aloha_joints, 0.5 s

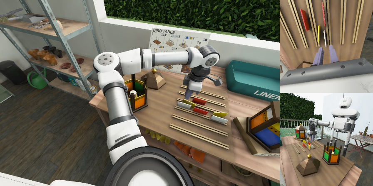R joints -36 101 84 112 78 92 19, 661 -162 130, 0 1 -100, -99 11 0, 20. Torso joints 638. Base. Camera 247 14 577, 65 12 -75, 18 -98 0
[-0.628, 1.755, 1.468, 1.958, 1.362, 1.601, 0.335, 0.18, 0.638, 0.000, 0.000, 0.000]

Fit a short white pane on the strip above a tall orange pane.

[-0.601, 1.692, 1.554, 1.969, 1.458, 1.538, 0.425, 0.18, 0.638, 0.000, 0.000, 0.000]
